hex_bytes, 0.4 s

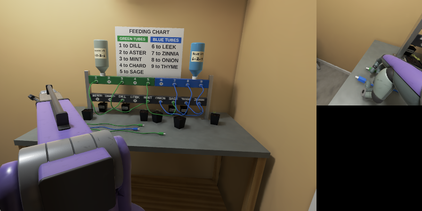R -604 371 876, -44 90 2, 4 0 100, 9, tips 17 28 104, 18 68 105, 6 36 87, -9 31 78, -18 32 70. Base. Camera 402, 1 28 96, 100 -3 0

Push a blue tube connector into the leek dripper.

7F580C986800800800E87800800800800800800800800800800800800800800800800800800
